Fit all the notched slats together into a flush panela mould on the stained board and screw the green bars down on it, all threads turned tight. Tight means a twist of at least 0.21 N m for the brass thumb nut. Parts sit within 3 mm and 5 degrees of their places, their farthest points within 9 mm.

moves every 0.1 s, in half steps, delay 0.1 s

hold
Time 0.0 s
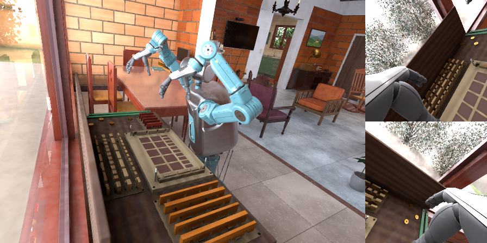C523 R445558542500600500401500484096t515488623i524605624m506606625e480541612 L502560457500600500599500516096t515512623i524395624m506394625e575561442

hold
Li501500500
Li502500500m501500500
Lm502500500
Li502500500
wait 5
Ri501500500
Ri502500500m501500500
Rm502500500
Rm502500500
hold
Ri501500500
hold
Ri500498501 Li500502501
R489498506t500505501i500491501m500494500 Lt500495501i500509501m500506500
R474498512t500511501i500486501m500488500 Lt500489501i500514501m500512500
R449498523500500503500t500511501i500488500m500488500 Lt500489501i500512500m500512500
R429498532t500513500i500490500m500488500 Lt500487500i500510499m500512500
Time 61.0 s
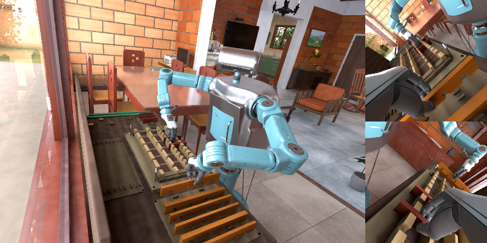C523 R501637502502600500545499411005t515536624i524556625m507556625e481569591 L530630408500600500546500411005t515464624i524443625m506443625e607586399

hold
R500502500t501507498i499497499m500497499 L496484505
R500500500t499500500i500499500m500499500 L491466514
Rt500499500i500501500m500501500 L480454537
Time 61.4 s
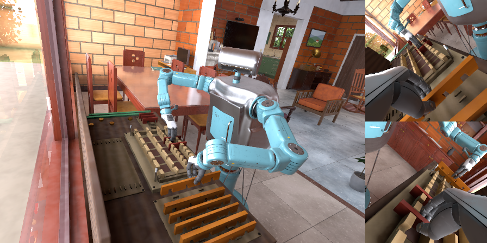C523 R501637502502600500545499411006t515535624i524556625m507556625e481569591 L530628409500600500546500411005t515464624i524443625m506443625e607586399

R498496501t500499500i500502500m500502500 L471452559
R498478501t500498500i500502500m500503500 L463456577
R498460501500504500500t500497500i500503500m500503500 L458466588
R488456507500520500500i500503500m500503500 L455476593e449494508
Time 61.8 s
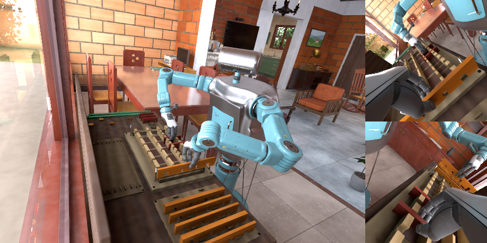C523 R501634502502600500545499411011t515533624i524558625m507559626e481568591 L523618423500600499546499411005t515464624i524443625m506443625e601584400

R475462513502540499500t500499500i500503500m500503500 L455482593
R464472519502556499500e512458533 L455486593
R458482524501562502500i500502500 L455492593
R456488528501564502500i500501500 L453496595
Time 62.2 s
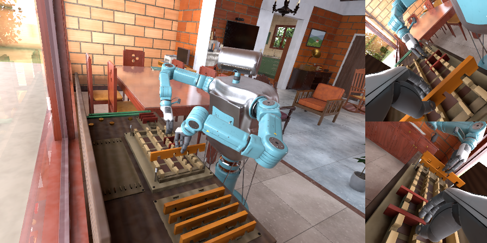C523 R495626505502600500515500401015t515531624i524561625m507562626e483561597 L513615443500600499546499411005t515464624i524443625m506443625e590584402

R457492532502566499500 L454498596
R455494536502566499500 L454502596
R454494539501566502500 L455506593e434498539
R457494542501566502500 L455510593e437498542
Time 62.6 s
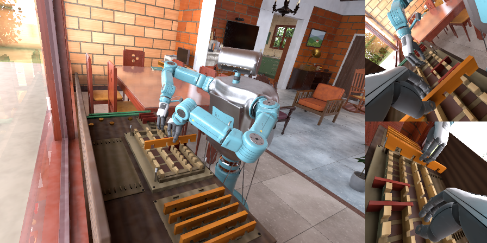C523 R486625513502600500468501405016t515531624i524562625m507562626e486558605 L504615463500600499546499411005t515464624i524443625m506443625e575585409

R459496545500564500500 L456516592e437504546
R459498548500564500500 L459524585e444510549
R461498551503566500500 L463530575e455512546
R465498553503566500500 L475532551
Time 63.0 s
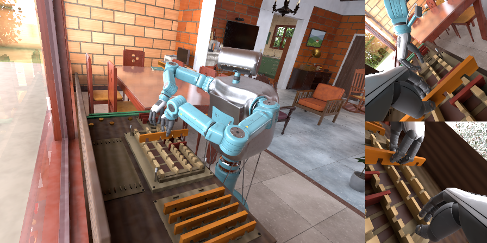C523 R477624523501600500428501431016t515531624i524562625m507562626e488560611 L494619482500600499546499411005t515464624i524443625m506443625e562586419

R467500557501564502500 L487530527
R468502558501564502500 L496518511
R472502560501564502500e504496505 L500506503t500489496
R475502561500564500500
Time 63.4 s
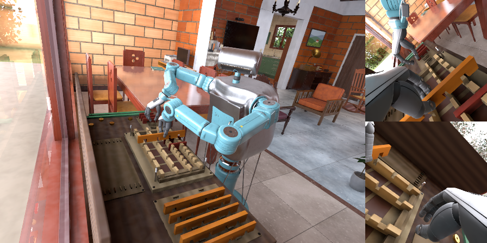C523 R470624535501600500404501472016t515531624i524562625m507562626e490561614 L492624488500600500546500411005t515464624i524443625m506443625e557588424

R478502564502566499500
R480504564503566500500
R485504564503564500500
R489504563501564502500
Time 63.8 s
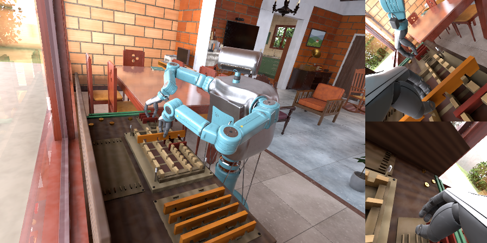C523 R465624549501600500402501520016t515531624i524562625m507562626e490561616 L492624487500600500546500411005t514464624i524443625m506443625e558588424

R494506562501564502500e501498502
R496508562500564500500
R500510560500564500500
R502514556502562499500
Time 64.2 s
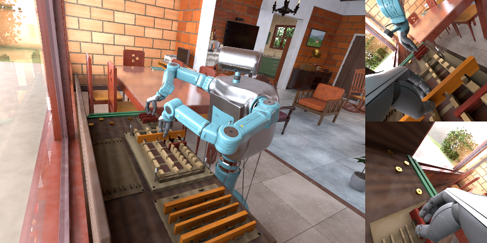C523 R464626562501600499422501562016t515531624i524562625m507562626e491562617 L492624487500600500546500411005t514464624i524444625m506443625e558588424

R501516549503558500500
R505518536501544502500
R503518525500528500500
R501512512500514500500
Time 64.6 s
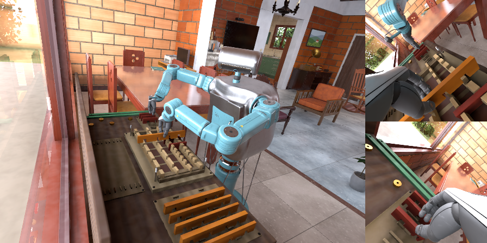C523 R465629572500600500450500587016t515531624i524562625m507562626e491564618 L492624487500600500546500411005t514464624i524444625m506443625e558588424

hold
hold
hold
R502514499 L500512500501498502500
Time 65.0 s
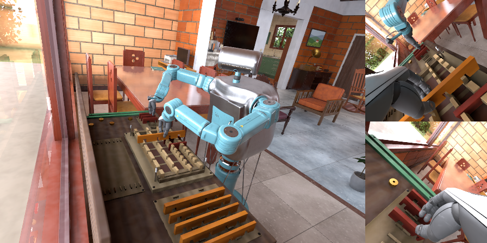C523 R465630572500600500454500589016t515531624i524562625m507562626e491565618 L492624487500600500546500411005t514464624i524444625m506443625e558588424

R502526499 L501524502502496503500
R500536500e495506494 L501532502
R500538500t500503500i500497500m500496500 L500530500
R500534500t500506500i500495500m500494500 L500528500
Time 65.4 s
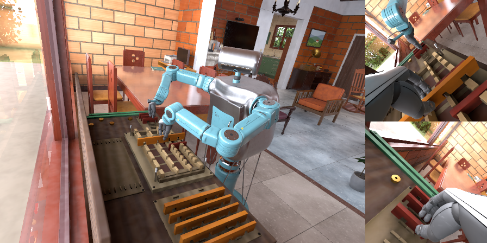C523 R465636572500600500453500588016t515531624i524562625m507562626e491566617 L492629488498600501548501412005t514464624i524444625m506443625e559591424

R500526500i500495500m500494500 L500524500
R501514502t500505500i500494500m500494500 L500522500
Rt500501500i500498500m499498499 L500522500
Rt501506498i499498499m499497498 L500522500
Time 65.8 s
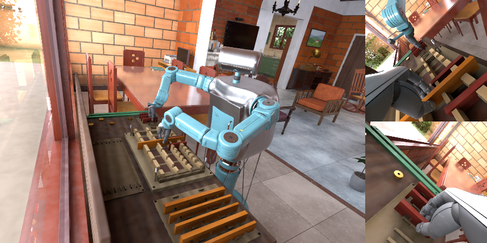C523 R465640572500600500453500588007t515535625i524557626m507557627e490568616 L492634487498600501548501412005t514464624i524444625m506443625e560594424

Rt501512496i499496498m499495497 L500520500
R500502500t502515495i499494498m500493497 L500512500
R500500500i499494498
R500488500i498493498m499492497
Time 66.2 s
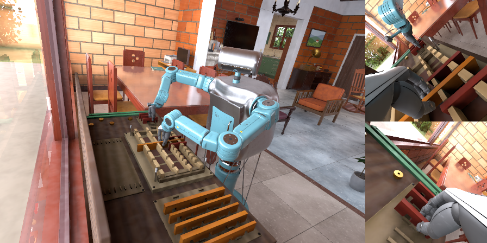C523 R465641573500600500453500588005t515536624i524557626m507557626e490568616 L492637487498600501548501412005t514464624i524444625m506443625e560596424

R499476498
R499462498
R500454500 Li498506498
R500460500
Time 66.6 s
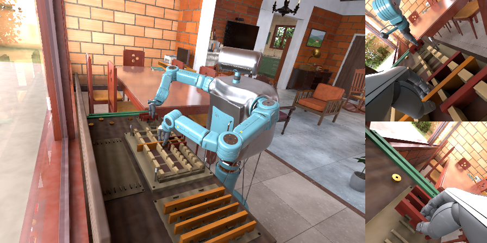C523 R465635572500600500453500588005t515536624i523557626m506556626e491567617 L492638487498600501548501412005t514464624i524444625m506443625e560596424

R500470500
R500484500
hold
hold
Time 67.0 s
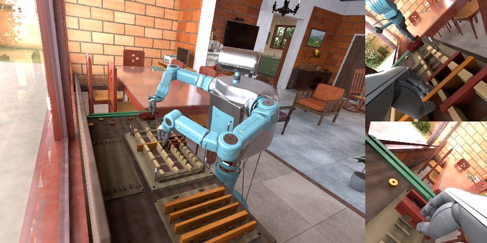C523 R465629572500600500453500588005t515536624i523557626m506556626e491565618 L492638487498600501548501412005t514464624i523444625m506443625e560596424

hold
R498488494500490500500t500514495i499493497 Lt501495499i500503499m500503499
R495474486500480500500 L500500500t501500500i500501500m500501500
R492470476500464500500e503482500 L500498500t500501500i500499500m500499500
R491474464502450499500e502480499 L500496500t500501500i500498500m500498500
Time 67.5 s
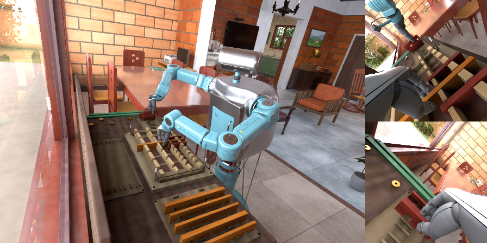C523 R465628571500600500449500586005t515536624i523557626m506556626e492564619 L492637487498600501548501412006t514464624i523444625m506443625e560596424

R492478456500440500500 L500480500t500502500i500497500m500497500
R495482454500438500500 L502462496t500502500i500497500m500497500
R497486452500438500500 L512454479t500506500i500494500m500494500
R499488451500438500500 L521456455t501504500
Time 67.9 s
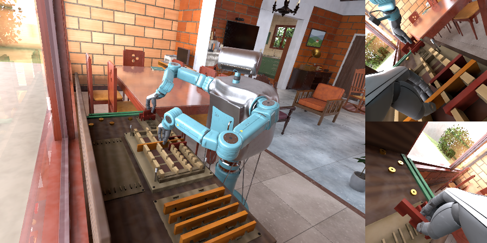C523 R463622563500600501418500557005t514536624i523557625m506556626e492561619 L492633487498600501548501412012t514467624i523440625m506440625e560594424

R502490449500438500500 L532466429t501503500i500496500e544480452
R506492448499438498500 L542478412e560484446
R511494447499436498500 L546486404t500501500e566490448
R515494449498436501500 L547492405e568494454
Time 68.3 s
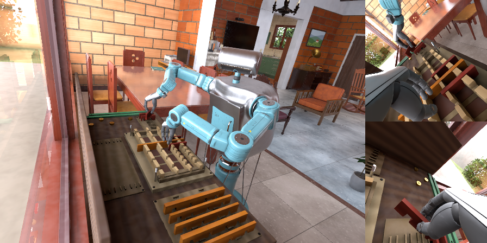C523 R463620553500600501402500520005t514536624i523557625m506556626e493561620 L497626476498600501548501412020t515471624i523436625m506435625e569590414

R516496451498438501500e506496508 L547494405e567494460
R519498451500438500500e505496506 L546496404500502497500e567492466
R523498453500438500500e504496505 L546498404
R524498455499438498500 L546500404
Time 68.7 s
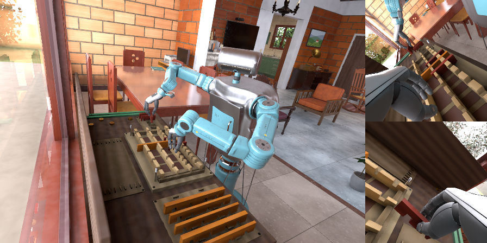C523 R467619541500600501405500468005t514536624i523557625m506556626e494560621 L509624453498600501547502412021t515471624i523435625m506435625e583589405

R526498458499438498500 L547500405499500498500
R529500459500436500500 L546504404
R533502461500436500500 L546504404
R534502465500438500500 L547506405499500498500
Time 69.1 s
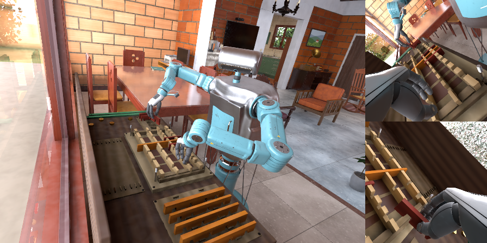C523 R472619531499600501430500429005t514536624i523556625m506556626e494560621 L518624433499600501547501412021t515471624i523435625m506435625e597587401

R535502467500438500500 L547510405
R535502469500436500500e491490484 L544512405
R535504474500436500500 L543516411
R537504475500438500500 L539520421e519492496
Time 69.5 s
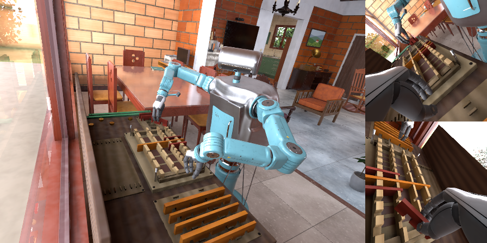C523 R480619524499600501469501405005t514536624i523556625m506556626e492560618 L528626412500600501547501412021t515471624i523435625m506435625e606586399

R537508480502438499500 L527520443
R535510484502436499500 L517520465499500498500
R533512488499438498500 L508516484
R530514490499444498500
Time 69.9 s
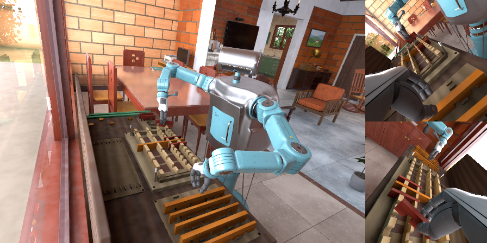C523 R488621520499600501515501401005t514536624i523556625m506556626e489560613 L535630399500600501547501412021t515471624i523435625m506435625e609585399

R522518493500458500500
R515518496500472500500
R507512500500486500500
hold
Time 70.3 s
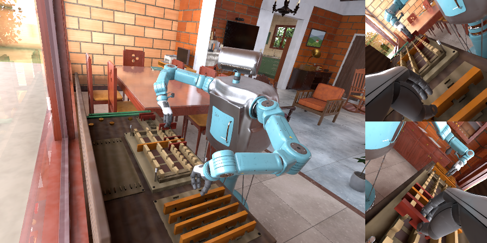C523 R492624518499600501543501410005t514536624i523556625m506556626e486564608 L535631399500600501547500412021t515471624i523435625m506435625e609585399

R500500500
hold
R500502500
R502510499497498500500
R503518500 L500504500
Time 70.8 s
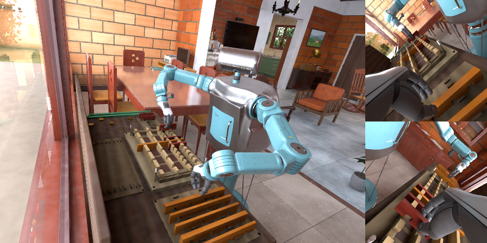C523 R493625518499600500547500412005t514536624i523556625m506556626e486565608 L535631399500600500547500412021t515471624i523435625m506435625e609585399

R503524500497498500500e500506500 L500514500
R500528500e499506498 L500524500498502501500
R500528500 L502532499
R500526500 L502538499t500498500i500502500m500503500
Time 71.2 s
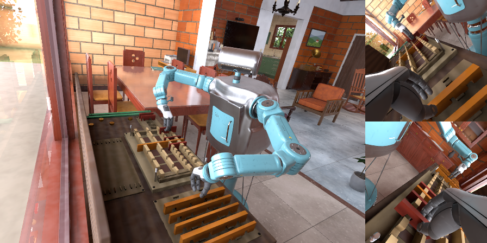C523 R493630518500600498548499412005t514536624i523556625m506556626e486566608 L535635399500600500546500411021t515471624i523435625m506435625e609586399

R500522500 L500532500t500496500i500505500m500505500
R500522500 L500526500t500496500
R500522500 L500514500t500496500i500505500m500505500
R500520500 Lt500499500i500505500m501500500
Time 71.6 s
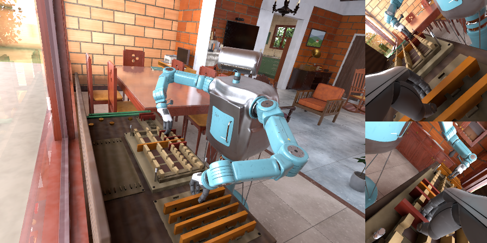C523 R493635518500600498548499412005t514536624i523556625m506556626e486569607 L535641399500600500546500411014t515468624i524439625m506439626e609588400

R500510500 Lt500497499i500502499m500502499
R500504500t500513496i499494498m500493496 Lt501491497i499503498m500504497
Lt501487496i499505498m499506497
L500498500i499505498
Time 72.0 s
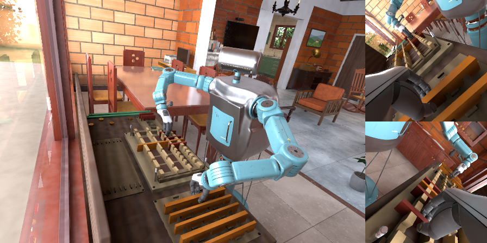C523 R493637518500600498548499412005t514536624i523556625m506556626e485570607 L535641399500600500546500411012t515467624i524440625m506440625e609589400

L500488500i499506498
L499474498m500506498
L499460498
L500454500
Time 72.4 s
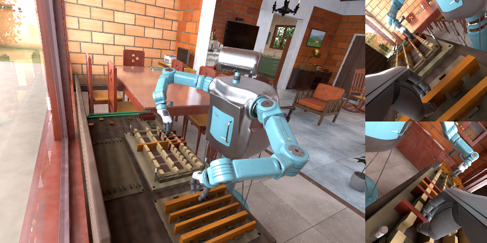C523 R493637518500600498548499412005t514536624i523556625m506556625e485570607 L535638399500600500546500411012t515467624i523441625m506440625e609588400

L500458500
L500470500
L498484501
hold
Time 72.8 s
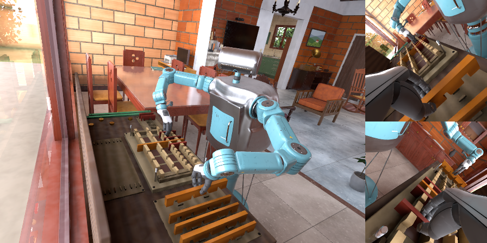C523 R493637518500600498548499412005t514536624i523556625m506556625e485570607 L535630399500600500546500411012t515467624i523441625m506441625e609585399

hold
hold
Rt500510497i499496499m500495498 L496484508
R500502500t500503499i500498499m500498499 L488466521
R500500500t500499500i500501500m500501500 L475456546
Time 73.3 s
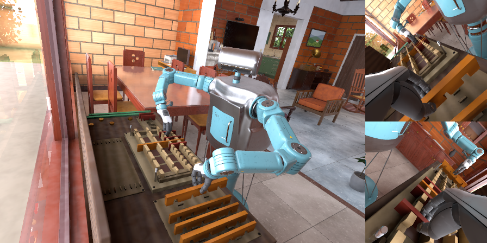C523 R493637518500600498548499412005t514536624i523556625m507556625e485570607 L535629399500600500546500411012t515467624i523441625m506441625e609585399

R500496500t500499500i500501500m500501500 L464458572e480488500
R500482500t500498500i500502500m500502500 L456464588e471492501
R498466504t500498500i500503500m500502500 L453470597e462498503
R488456521t500496500i500504500m500504500 L451478599e455502506
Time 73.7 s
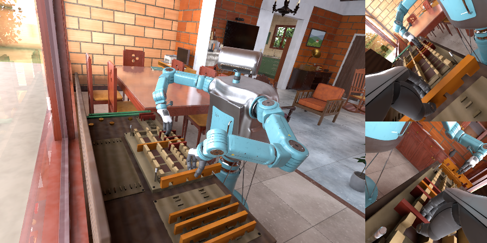C523 R493635518500600499548499412009t514534625i524558625m507558626e486569607 L528620413500600499546499411012t515467624i523441625m506441625e605583399

R475452541t500497500 L451482599503500500500e450504510
R459462563500502500500m500503500 L451486601e442504513
R448478578t501500500 L451488601
R443488584m500501500e532500553 L449492600
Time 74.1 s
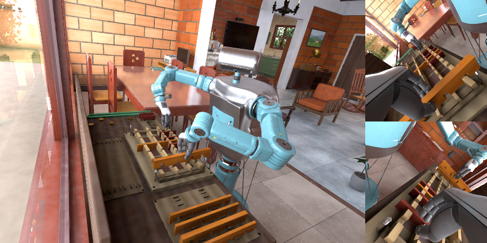C523 R488626526499600498548499412016t514530625i524562625m507562626e489567615 L517616434500600500546500411012t515467624i523441625m506441625e593583401

R444492586502500499500 L449494600
R444494586 L451494601
R444500586 L451498601
R444502586503502500500 L449498600
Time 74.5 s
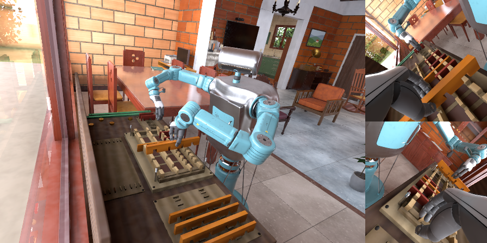C523 R477624544500600499547499412017t515531625i524562625m507563626e496568626 L507615456500600500546500411012t515467624i523441625m506441625e578584407

R444504586 L449498600501500502500e429496548
R444506586 L449502600e431494551
R446510585 L449504600e431494558
R448516578 L451506601e434496566
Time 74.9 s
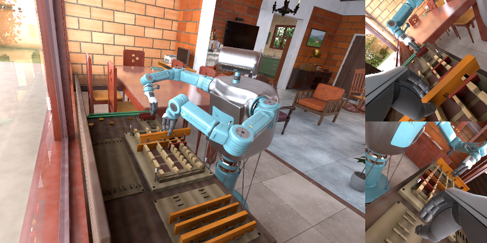C523 R465625563500600499547499411017t515531625i524562625m507563626e501569631 L496615477500600501546501411012t515467624i523441625m506441625e563584417

R455520571503500500500 L452506600
R468524551 L451510599
R480522530 L451516599
R491514512 L453522595
